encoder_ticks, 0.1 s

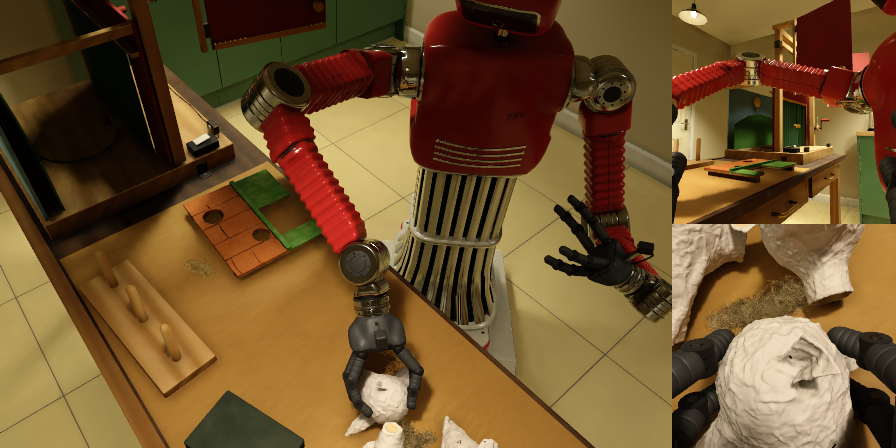R joints -55 146 46 91 -113 25 -24, 752 -184 43, 67 23 -71, 26 -96 -7, 55, tips 19 -37 146, 18 34 146, -18 40 146, -18 -42 147. L joints 21 15 2 104 137 -91 26, 413 130 139, -25 -85 47, -96 27 -2, 126, tips 18 74 147, 18 -74 147, -18 -74 147, -18 74 147. Torso joints 254. Camera 1192 -220 907, -69 -8 -72, -11 99 0
1423,3714,2570,3081,758,2334,1771,55,19,-37,146,18,34,146,-18,40,146,-18,-42,147,2292,2218,2065,3230,3606,1014,2339,126,18,74,147,18,-74,147,-18,-74,147,-18,74,147,254

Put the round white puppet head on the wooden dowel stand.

1423,3714,2571,3081,758,2334,1771,39,18,-27,144,18,18,142,-18,21,143,-18,-20,143,2292,2218,2065,3230,3606,1014,2339,126,18,74,147,18,-74,147,-18,-74,147,-18,74,147,254
